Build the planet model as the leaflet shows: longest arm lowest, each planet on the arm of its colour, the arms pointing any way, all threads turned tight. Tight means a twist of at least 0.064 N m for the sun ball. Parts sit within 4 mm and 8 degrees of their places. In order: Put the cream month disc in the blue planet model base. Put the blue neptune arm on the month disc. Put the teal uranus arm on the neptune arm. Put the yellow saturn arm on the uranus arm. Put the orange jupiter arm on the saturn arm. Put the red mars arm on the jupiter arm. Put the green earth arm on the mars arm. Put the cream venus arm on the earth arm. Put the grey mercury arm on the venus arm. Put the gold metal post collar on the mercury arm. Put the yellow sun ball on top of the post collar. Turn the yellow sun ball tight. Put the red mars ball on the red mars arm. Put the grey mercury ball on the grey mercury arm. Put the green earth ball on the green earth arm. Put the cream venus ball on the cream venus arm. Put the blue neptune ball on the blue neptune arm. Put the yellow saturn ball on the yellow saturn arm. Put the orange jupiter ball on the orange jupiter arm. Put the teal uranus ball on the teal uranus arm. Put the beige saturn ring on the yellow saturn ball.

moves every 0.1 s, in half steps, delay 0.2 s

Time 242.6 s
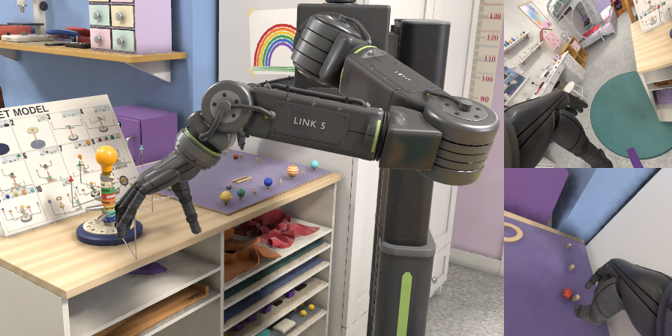C516 R491617735500600500481500598018t513518604i513561605m505536563r492534555l482533550e558553673 L467578444500600500600500503081t513510603i518411604m503410605r489410602l476412586e564543436

hold
hold
R500500497
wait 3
R494510500
R488524502
R480538504
R478544505t500502500i500498500
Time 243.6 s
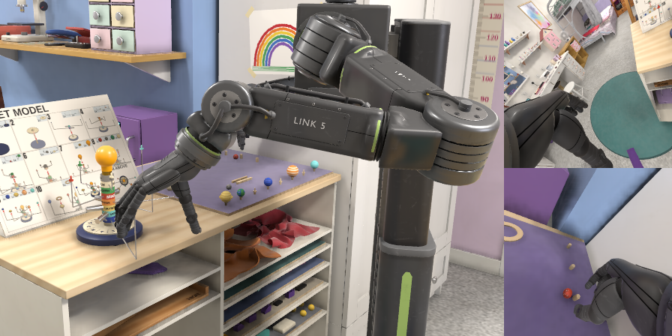C516 R491618735500600500481500598018t513518604i513561605m505536563r492534555l482533550e557553673 L467578444500600500600500503081t513510603i518411604m503410605r489410602l476412586e564543436

R480540501t500504500i500496500
R487532500
R493520498t500504500i500496500
Rt500503500i500496500
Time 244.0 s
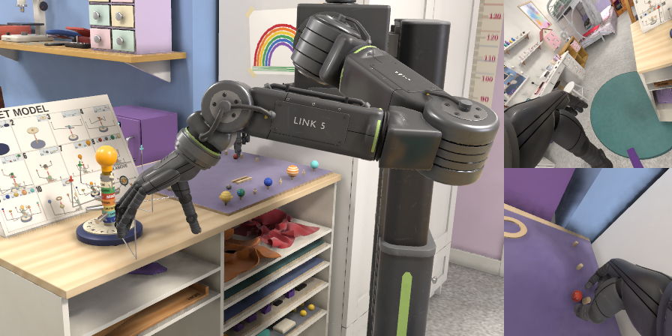C516 R488624736500600500481501598016t513520604i513560605m505536563r492534555l482533550e552558672 L467578444500600500600500503081t513510603i518411604m503410605r489410602l476412586e564543436

Rt500503500i500496500
Rt500503500i500496500
Rt499503500i500495500
Rt500503500i501495500
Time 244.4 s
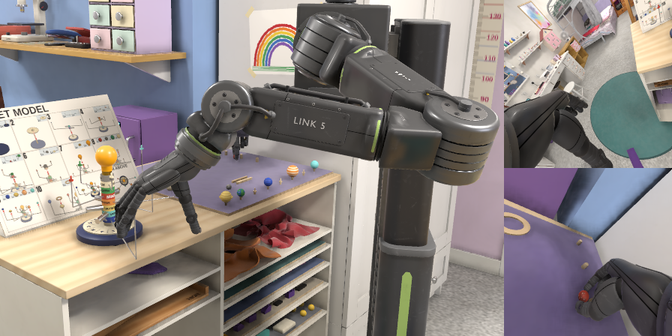C516 R487627735500600500481500598010t513524604i513556605m505536563r492534555l482533550e550559671 L467578444500600500600500503081t513510603i518411604m503410605r489410602l476412586e564543436

Rt500503500i501494500
Rt500499500i501493499
Rt500502499m500500499
Rt501507498i502490497m500500498r500500499l500500498
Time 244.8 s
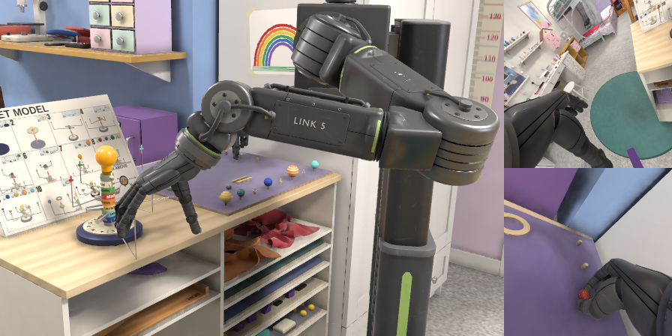C516 R487627736500600500481500598007t513526604i513555606m505536563r492534555l482533550e550559671 L467578444500600500600500503081t513510603i518411604m503410605r489410602l476412586e564543436

Rt501513496i502487495m500500497r500500497l501500498
Rm500500497
Rm500500497l501500498
Rm500500497r500500498
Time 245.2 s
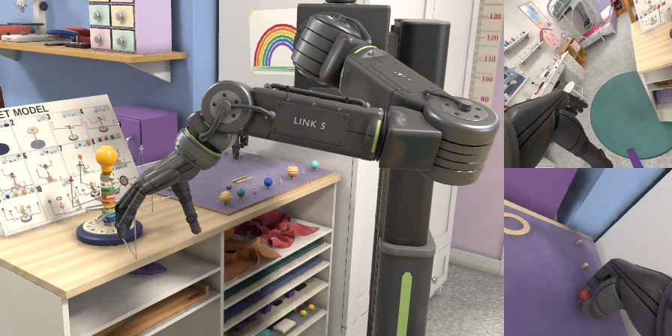C516 R487627736500600500481500598005t513527604i513552606m505537561r492534554l482533549e550559671 L467578444500600500600500503081t513510603i518411604m503410605r489410602l476412586e564543436

Rr500500498l500500498
R502496499m500500497r500500498l500500498
R502484499
R495468491500496500500m500500498r500500498l500500498
R484452477500488500500t501512497m500500498r500500498e521466516
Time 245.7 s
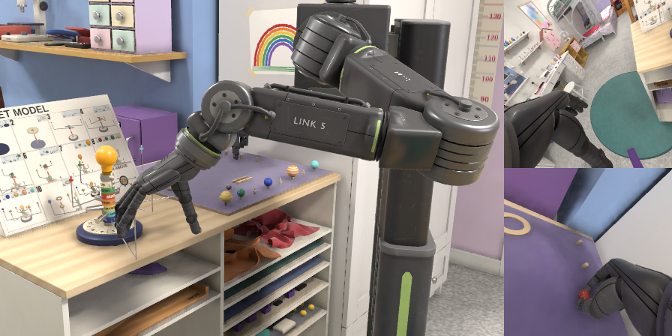C516 R487627735500600500481500598005t513527604i513552605m505537557r492534551l482533546e550559671 L467578444500600500600500503081t513510603i518411604m503410605r489410602l476412586e564543436

R470442455500478500500
R451436429500470500500
R436436408500464500500m500501498r499501499l500501499
R425442393497462500500
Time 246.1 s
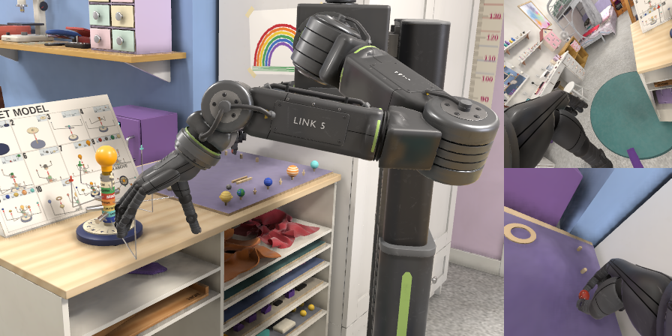C516 R485621732500600500476500597005t513527604i513552605m505537554r492533549l482533544e553555673 L467578444500600500600500503081t513510603i518411604m503410605r489410602l476412586e564543436

R423446387497462500500
R421450384498464501500
R422452383498464501500t502512496r500501499l500501499
R421454381498464501500
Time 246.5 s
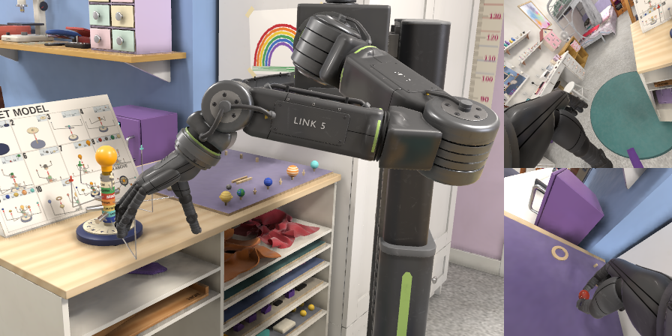C516 R473611717500600500457500590005t513527604i513552605m505538552r491534548l482534544e555551674 L467578444500600500600500503081t513510603i518411604m503410605r489410602l476412586e564543436

R424456381497464500500
R422456380498464501500
R422458380498462501500
R424458378498462501500e440522488
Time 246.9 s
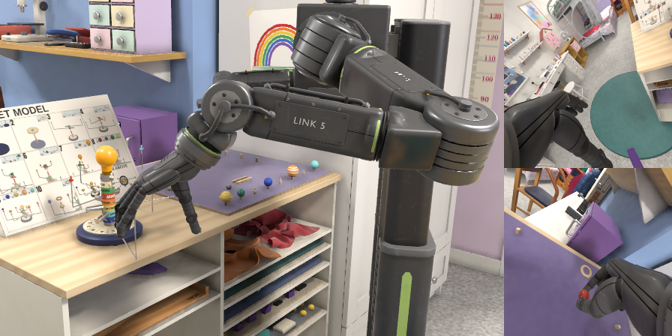C516 R460604698500600500440500580005t513527604i513552605m505538552r491535547l482535543e550552674 L467578444500600500600500503081t513510603i518411604m503410605r489410602l476412586e564543436

R424460378498462501500e434510493
R425460377498462501500e430500494
R427462376498460501500e424490496
R428464375498460501500e420484494
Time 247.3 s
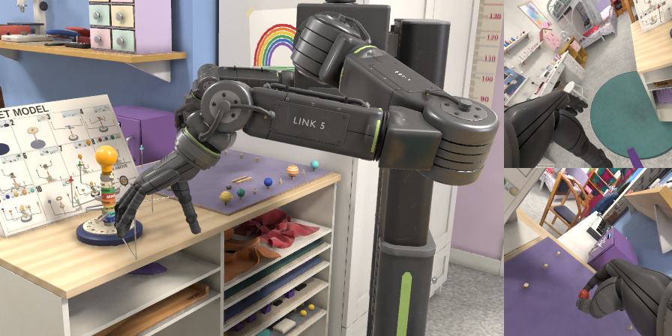C516 R448597679500600500425500566005t513527604i513552605m505538552r491535547l482535543e541556673 L467578444500600500600500503081t513510603i518411604m503410605r489410602l476412586e564542436

R428466375498460501500e417486489
R428466375498460501500e412486482
R428468375500460503500e408482478
R428470375500460503500e408490468
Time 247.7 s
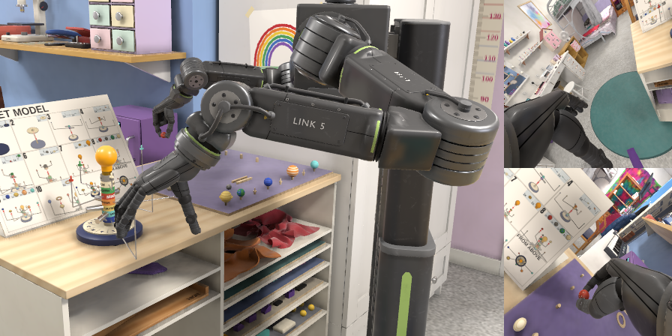C516 R436592659500600500413500548005t514527604i513552605m505538552r491535547l482535543e528554672 L467578444500600500600500504081t513510603i518411604m503410605r489410602l476412586e564543436

R428472375498460501500e407486464
R428474375498462501500e406490454
R430476373498462501500e407494445
R430478371500462503500
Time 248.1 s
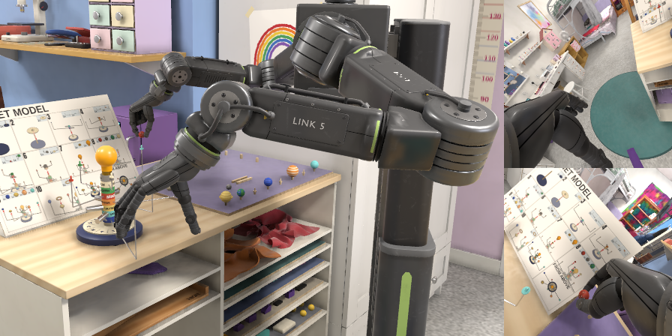C516 R424588639500600500404500528005t514527604i513552605m505538552r491535547l482535543e513552667 L467578444500600500600500504081t513510603i518411604m503410605r489410602l476412586e564543436

R432478369500460503500
R436478368500460503500t500512496i502489497r500501500
R440480367498460501500
R449480365498460501500
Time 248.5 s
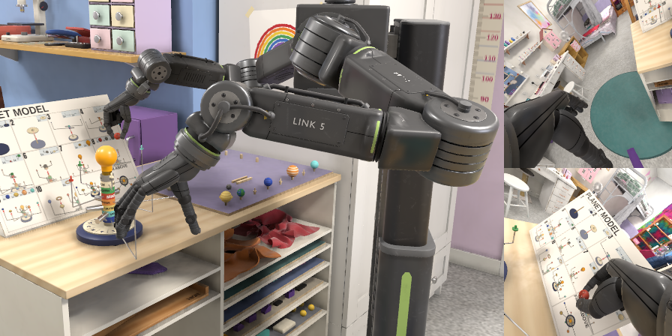C516 R412584618500600500400500507005t514527604i513552605m505538552r491535547l482535543e498552658 L467578444500600500600500503081t513510603i518411604m503410605r489410602l476412586e564543436

R457480361498458501500
R467480358500458503500
R480482358500456503500
R491486356500456503500e453482416
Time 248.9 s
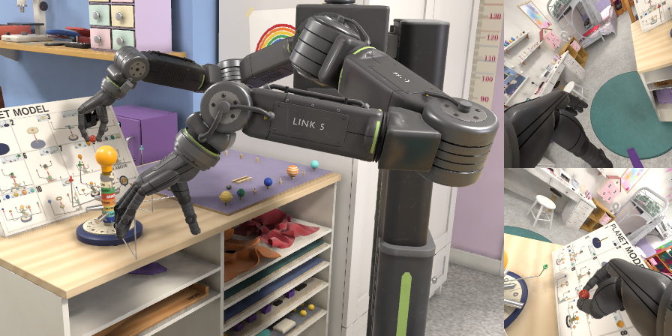C516 R402581596500600499401500484005t513528604i513553606m505538552r492536547l482535543e486551644 L467578444500600500600500504081t513510603i518411604m503410605r489410602l476412586e565543436

R504492356500456500500
R516506358500458500500
R523516369500464500500
R525526387498470501500
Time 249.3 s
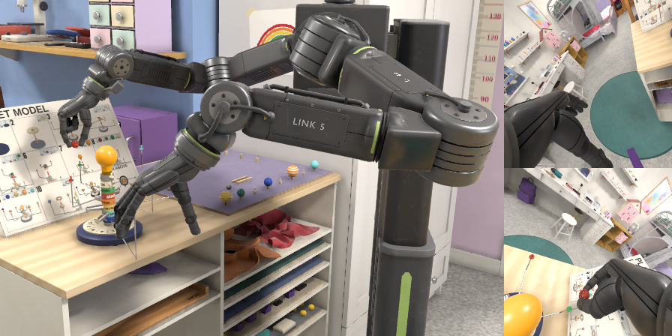C516 R400579570500600500409500458005t513528604i513553606m505538552r492536547l482535543e476548627 L467578444500600500600500504081t513510603i518411604m503410605r489410602l476412586e565543436

R523528413498478501500
R519526439498486501500
R513518463500492500500
hold
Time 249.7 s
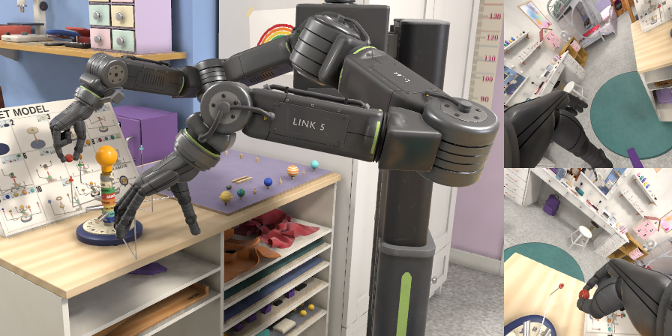C516 R403583553500600500417500444005t513528604i513553606m505538552r492536547l482535543e475550619 L467578444500600500600500504081t513510603i518411604m503410605r489410602l476412586e565543436

R503504495
hold
hold
hold
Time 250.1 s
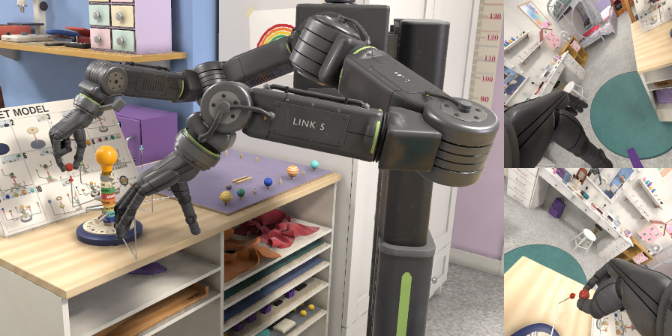C516 R404585548501600500419500442005t513528604i513553606m505538552r492536547l482535543e474551615 L467578444500600500600500503081t513510603i518411604m503410605r489410602l476412586e565543436

hold
hold
R503498503
R504496505
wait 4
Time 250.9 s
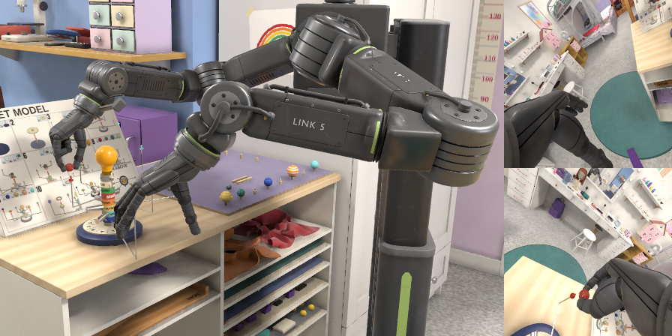C516 R404585548501600500419500442005t513528604i513553606m505538552r492536547l482535543e475551616 L467578444500600500600500503081t513510603i518411604m503410605r489410602l476412586e565543436

R504500499500500506500t502511496i501487496
R508502494498500510500
R511504491497500513500
R512504490496500511500
R510504494496500508500
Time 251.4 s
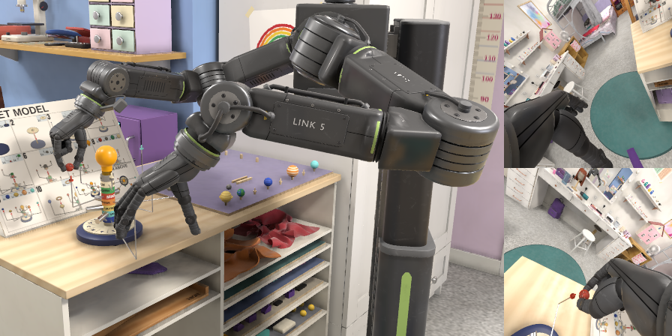C516 R404585548498600500419498442005t513528604i513553606m505538552r492536547l482535543e475551616 L467578444500600500600500503081t513510603i518411604m503410605r489410602l476412586e565543436

R506502498
R503504500
R501504502
R501508502
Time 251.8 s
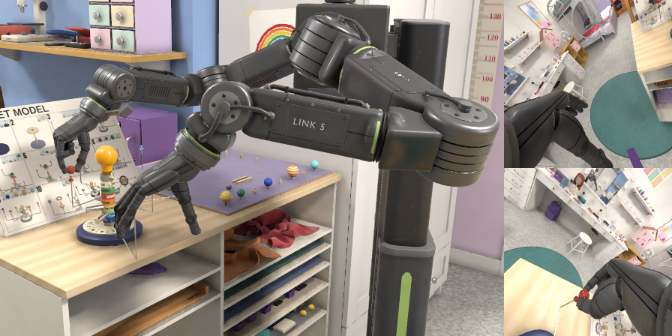C516 R405586546493600498419493442005t514528604i513552606m505538552r492536547l482535543e476553617 L467578444500600500600500503081t513510603i518411604m503410605r489410602l476412586e565543436

R503510500
R504514502
R504514502
hold
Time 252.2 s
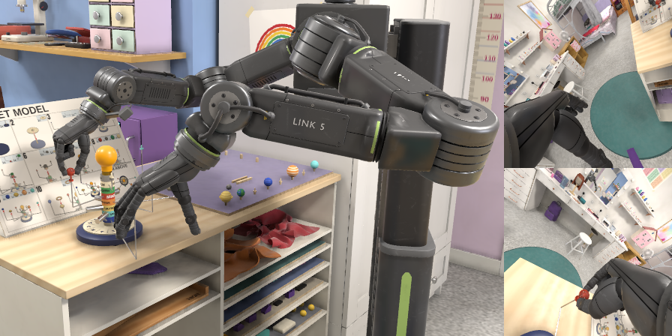C516 R405588546493600498419493442005t514528604i513552606m505538552r492536547l482535543e477554617 L467578444500600500600500503081t513510603i518411604m503410605r489410602l476412586e565543436

hold
R501500502
hold
hold
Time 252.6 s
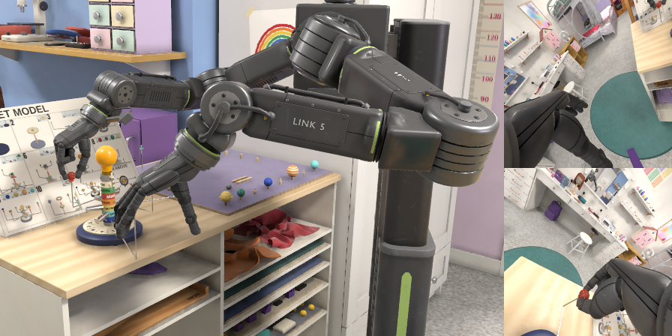C516 R405590546493600498419493442005t514528604i513552606m505538552r492536547l482535543e477555617 L467578444500600500600500503081t513510603i518411604m503410605r489410602l476412586e565543436

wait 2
Rt500509497i502490497
Rt500504499i501496499
Rt500499500i500501500
Rt500499500
Rt500498500i499502500
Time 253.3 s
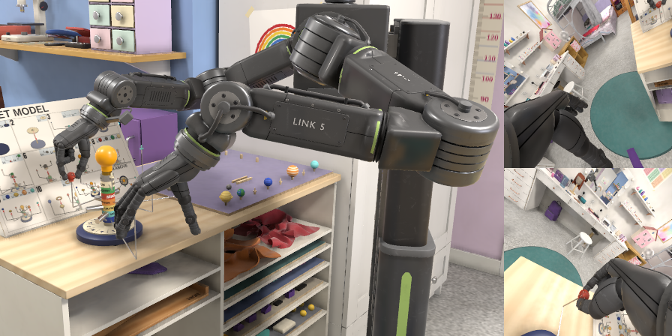C516 R405590546493600498419493442007t513526604i513554606m505538552r492536547l482535543e477555617 L467578444500600500600500503081t513510603i518411604m503410605r489410602l476412586e565543436

Rt500498500
hold
Ri500502500m500500501r500499501l500500501
Rt500499500m500498503r500498503l501498502
R503488503t499495500i500504499m500500505r500499505l501498504
R503474503m500499507l500499503
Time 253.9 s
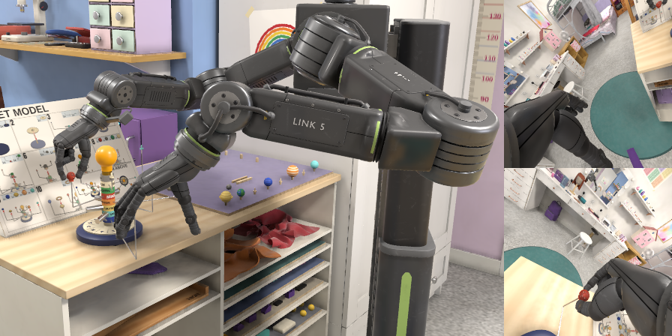C516 R405590546493600498419493442010t513524604i512556606m505538553r492535547l482535543e477555617 L467578444500600500600500503081t513510603i518411604m503410605r489410602l476412586e565543436

R502452512497504500500r500500502l500500502
R502434524493510498500i500501500m500500504r500500502l500501503
R504420554488520495500m500500502e497474547
R507418589482528491500m500500502r500500502
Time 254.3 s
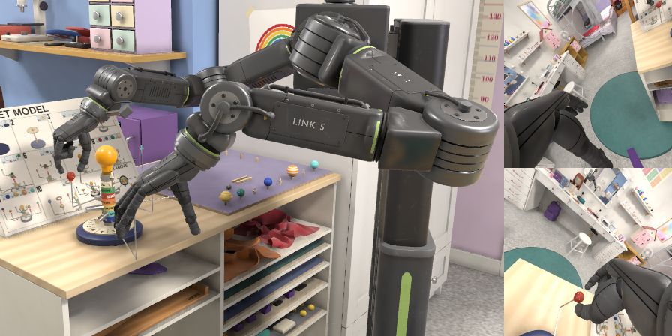C516 R405585547493600497418493443016t512520604i512560605m505536560r492534552l482533547e476554617 L467578444500600500600500503081t513510603i518411604m503410605r489410602l476412586e565543436

R513432617477532491500r500500502l500500501
R521454637472536492500
R532488643471536496500
R543518641470536499500r500500501
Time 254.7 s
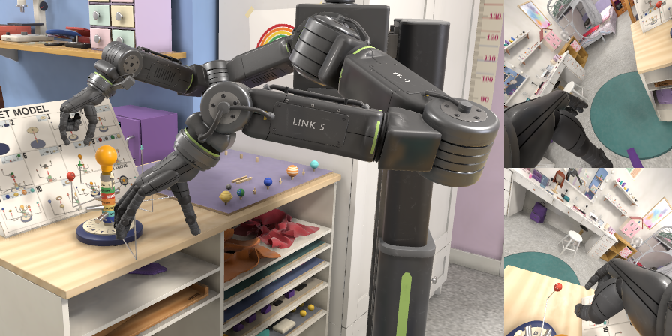C516 R406573560496599488410491456016t512519604i512560605m505536562r492534554l482534549e478551628 L467578444500600500600500503081t513510603i518411604m503410605r489410602l476412586e565543436

R555548631470534502500
R565572618471534503500
R575590602474534506500
R580600589478534508500
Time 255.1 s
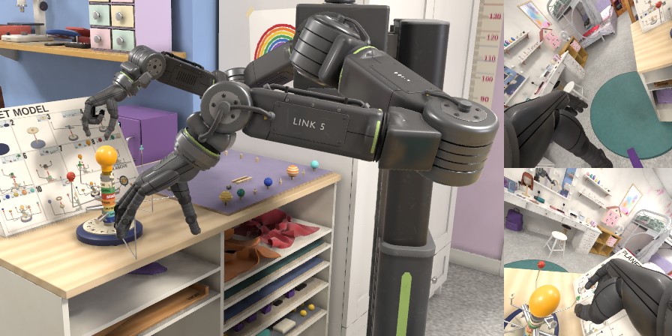C516 R413576582492596472404485477016t512519604i512560605m505536562r492534555l482534549e491557646 L467578444500600500600500503081t513510603i518411604m503410605r489410602l476412586e565543436

R586604574482536510500
R588604562488540510500
R585594546496544508500
R582580535502548506500e605554485
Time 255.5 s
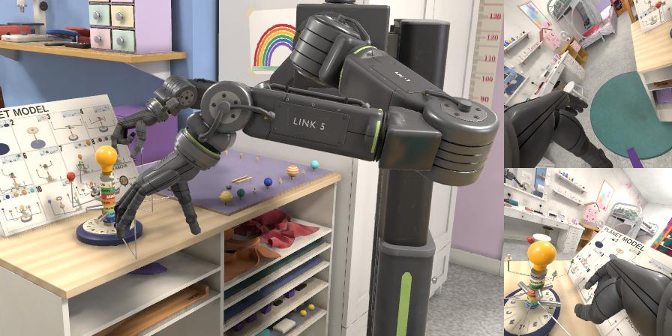C516 R425592596480591463402479499016t512519604i512560605m505536562r492534555l482534549e513567657 L467578444500600500600500503081t513510603i518411604m503410605r489410602l476412586e565543436

R574564526507550502500
R571552522507550499500
R566540520509550498500
R566532523509552495500
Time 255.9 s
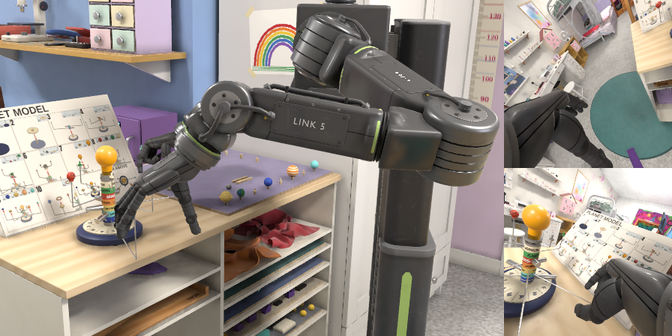C516 R437604602469590471406476524016t512519604i512560605m505536562r492534555l482534549e531575656 L467578444500600500600500503081t513510603i518411604m503410605r489410602l476412586e564543436

R566526528506552492500
R568522534505552491500
R571516547501550489500e561522464
R576512559497550490500e579520457
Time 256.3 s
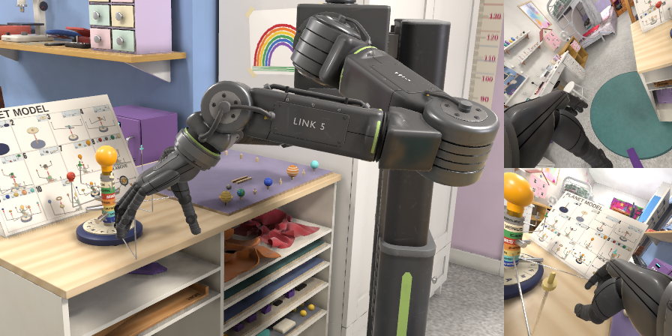C516 R448610606465592483416477549016t512519604i512560605m505536562r492534555l482534549e542582650 L467578444500600500600500503081t513510603i518411604m503410605r489410602l476412586e564543436

R583508579491548489500e603514452
R590508597485546492500e622506447
R592510613482542494500e631488457
R593512623480538498500e625466484
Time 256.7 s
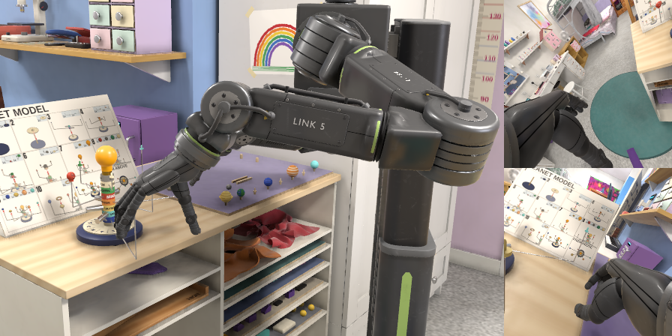C516 R462612618467594489433485572016t512519604i512560605m505536562r492534555l482534549e559586642 L467578444500600500600500503081t513510603i518411604m503410605r489410602l476412586e564543436

R590516626480534501500e616444510
R584522625481528503500
R575524614483524504500
R565528599484518503500
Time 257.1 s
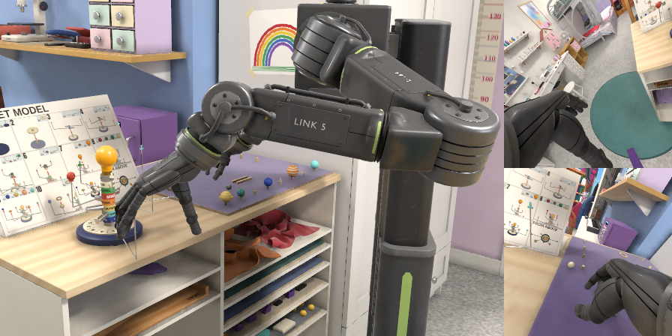C516 R475614635465592485446493584016t512519604i512560605m505536562r492534555l482534549e575581640 L467578444500600500600500503081t513510603i518411604m503410605r489410602l476412586e564543436

R550524575490514503500
R534518553494510502500
R519512531
hold
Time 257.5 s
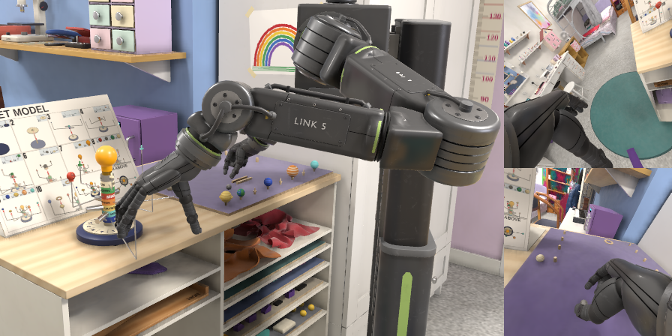C516 R485618650461590481455499589016t512519604i512560605m505536562r492534555l482534549e587571643 L468578444500600500600500503081t513510603i518411604m503410605r489410602l476412586e564543436

hold
hold
hold
R500500500
hold
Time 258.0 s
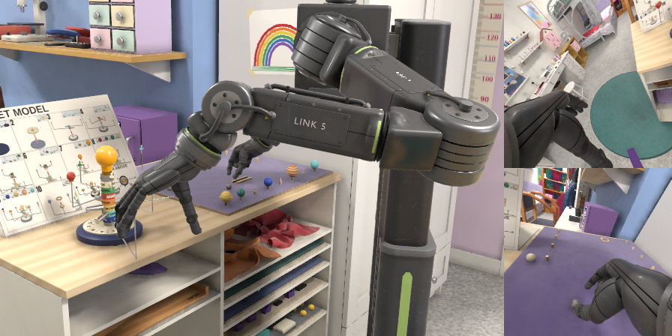C516 R487619653460590481457500590016t512519604i512560605m505536562r492534555l482534549e589569643 L467578444500600500600500503081t513510603i518411604m503410605r489410602l476412586e564543436

R499500498
R497502497
hold
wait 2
R497510503
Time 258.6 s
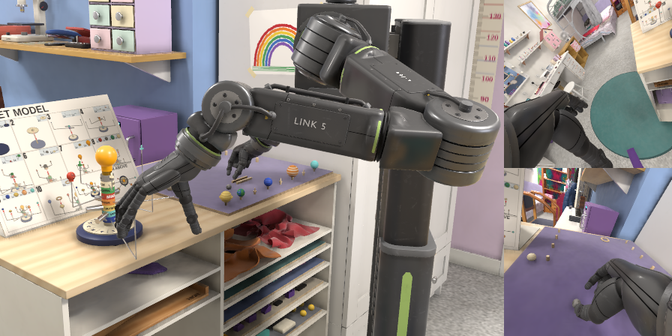C516 R486619652460590481457500590016t512519604i512560605m505536562r492534555l482534549e589570642 L467578444500600500600500503081t513510603i518411604m503410605r489410602l476412586e564543436

R494522502
R490534503
R487540503t500501500i500498500l501499501e485516497
R491538502t500504500i500496500
R493530501i500496500
